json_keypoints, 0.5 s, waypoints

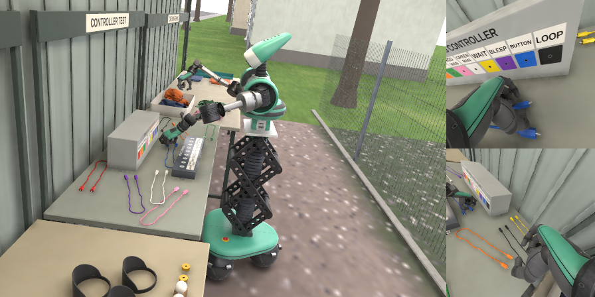R 489 -408 1071, -15 26 -96, 87 49 0, 14, tips 18 26 107, 17 67 107, 6 43 74, -10 40 66, -22 40 59. L 518 46 832, 12 -25 -96, -91 -41 0, 16, tips 17 -25 106, 18 -69 108, 6 -43 74, -10 -40 66, -21 -39 59. Base. Camera 243 2081 1646, -3 -93 -36, -99 -2 13
{"right": {"points": [506.7, -438.8, 1185.1, 474.1, -416.5, 1070.5, 503.9, -399.6, 1070.5], "thumb": [17.6, 26.2, 106.7], "index": [17.5, 67.5, 107.5], "middle": [6.3, 43.4, 74.5], "ring": [-10.0, 40.0, 66.2], "little": [-21.6, 39.6, 59.4]}, "left": {"points": [504.0, 76.6, 947.3, 501.7, 38.8, 832.0, 534.3, 53.7, 832.1], "thumb": [16.8, -25.5, 106.2], "index": [17.7, -69.1, 108.1], "middle": [6.2, -43.5, 74.3], "ring": [-9.9, -40.4, 66.3], "little": [-21.2, -39.1, 59.5]}, "base": [0.0, 0.0, 0.000]}

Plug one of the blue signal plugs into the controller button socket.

{"right": {"points": [506.8, -439.0, 1185.0, 474.2, -416.7, 1070.4, 504.1, -399.7, 1070.4], "thumb": [17.6, 26.1, 106.7], "index": [17.1, 66.7, 107.8], "middle": [6.0, 43.6, 75.0], "ring": [-10.0, 40.1, 66.5], "little": [-21.4, 39.6, 59.5]}, "left": {"points": [504.4, 76.1, 927.0, 502.1, 38.4, 811.7, 534.9, 53.3, 811.8], "thumb": [16.8, -25.4, 106.2], "index": [17.7, -69.0, 108.1], "middle": [6.2, -43.5, 74.4], "ring": [-10.0, -40.5, 66.3], "little": [-21.0, -39.5, 59.0]}, "base": [0.0, -0.1, 0.000]}
